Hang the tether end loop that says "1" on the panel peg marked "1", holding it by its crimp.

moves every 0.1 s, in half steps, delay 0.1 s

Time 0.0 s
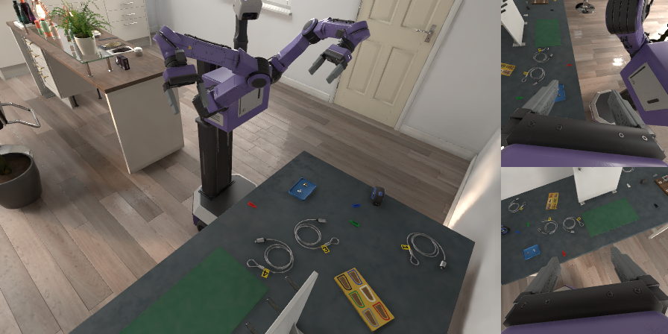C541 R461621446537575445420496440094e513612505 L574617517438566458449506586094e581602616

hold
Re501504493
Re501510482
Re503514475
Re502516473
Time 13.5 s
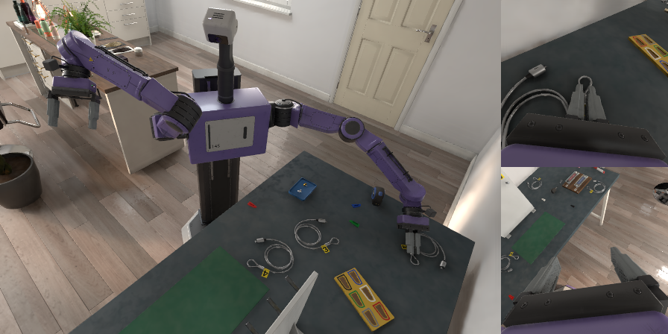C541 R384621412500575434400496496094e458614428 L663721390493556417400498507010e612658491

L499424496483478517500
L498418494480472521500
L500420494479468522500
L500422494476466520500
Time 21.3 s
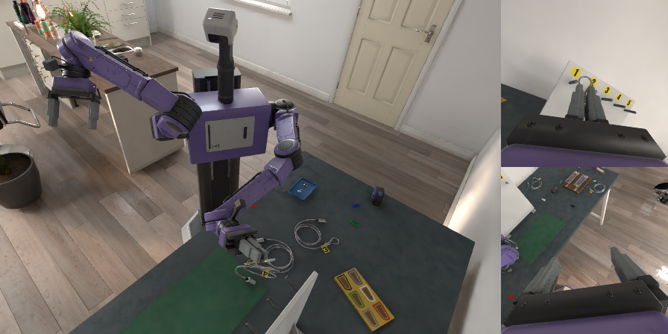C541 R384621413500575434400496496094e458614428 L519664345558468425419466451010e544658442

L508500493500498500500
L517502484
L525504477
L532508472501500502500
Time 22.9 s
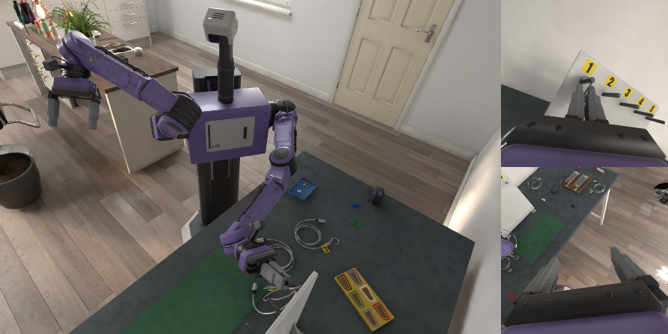C541 R384621413500575434400496496094e458614428 L534670331560469427421465449010e540667443

hold
hold
L500500500
hold
hold
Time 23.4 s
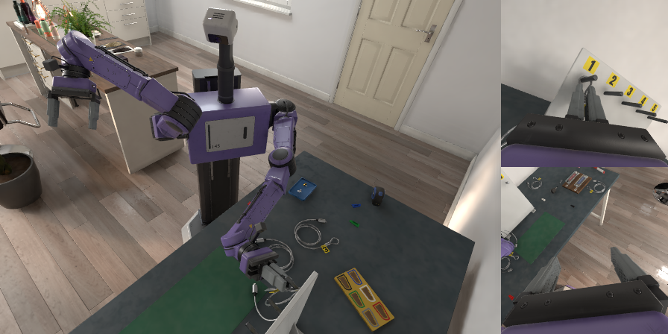C541 R384621413500575434400496496094e458614428 L535671330560469426421466449010e539668443

hold
hold
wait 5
L500500500498500501526
hold
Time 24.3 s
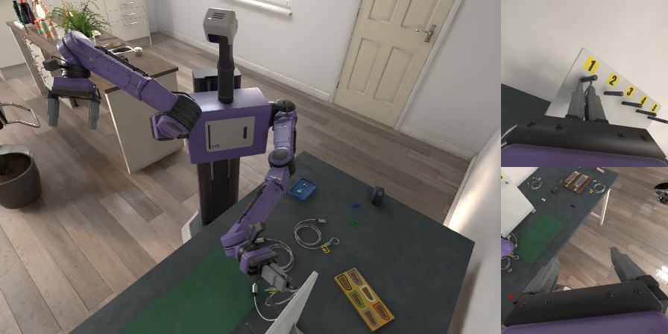C541 R384621413500575434400496496094e458614428 L535671330560469427421465450020e539668443

L500500500
hold
hold
L491500510
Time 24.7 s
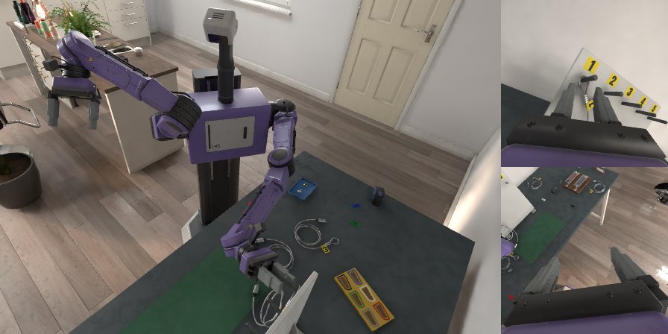C541 R384621413500575434400496496094e458614428 L535671330560469427421465450036e539668443

L479500523
L464498538
L453496549
L447492556
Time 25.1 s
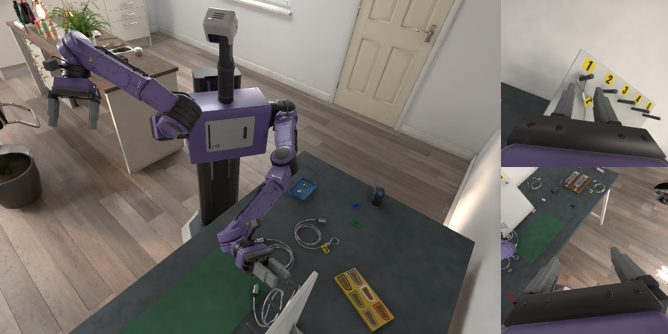C541 R384621413500575434400496496094e458614428 L529671336560469426421465450036e542665443

L442488560
L443482562e506468500
L444480559e500470500
L450482552
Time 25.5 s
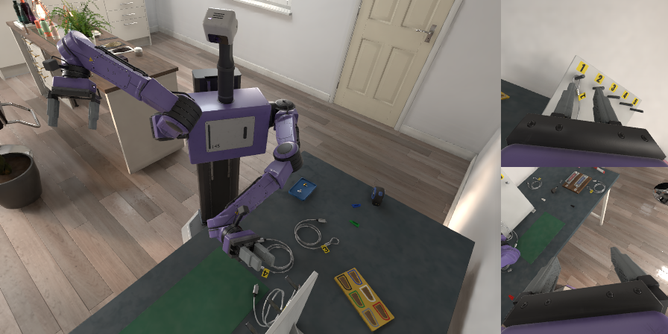C541 R384621413500575434400496496094e458614428 L520669346560469426421465450036e544660442

L457482543
L471490529
hold
L496498506
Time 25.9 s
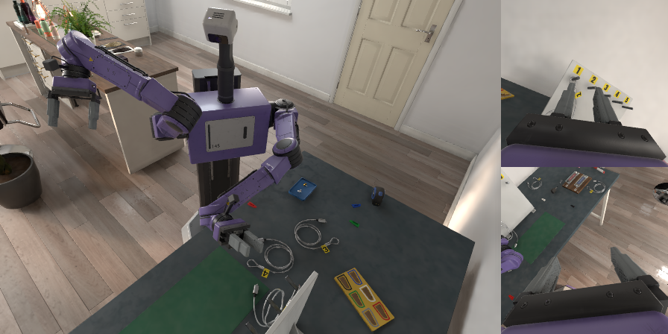C541 R384621413500575434400496496094e458614428 L514666352560469426421465450036e542656442

L501498502500500500500
hold
hold
hold
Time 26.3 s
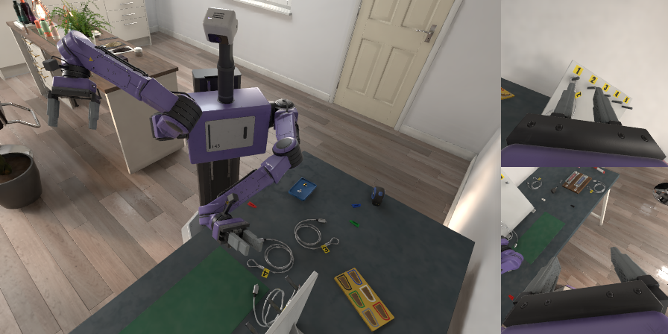C541 R384621413500575434400496496094e458614428 L514666352560469426421465450036e542656442

hold
hold
hold
hold
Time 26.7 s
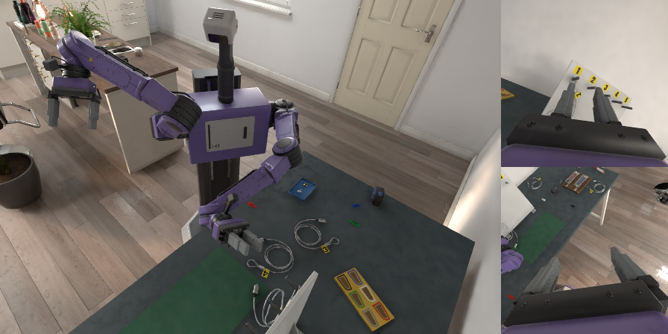C541 R384621413500575434400496496094e458614428 L514666352560469426421465450036e542656442

hold
hold
hold
hold
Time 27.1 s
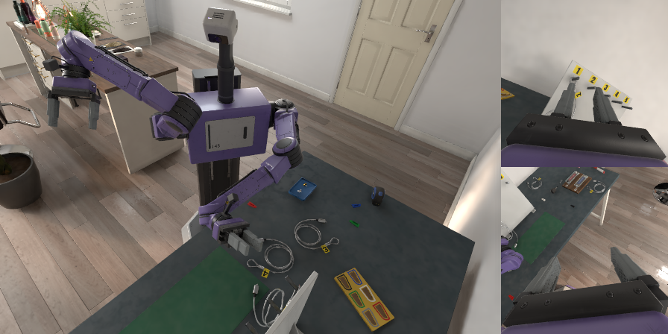C541 R384621413500575434400496496094e458614428 L514666352560469426421465450036e542656442

done
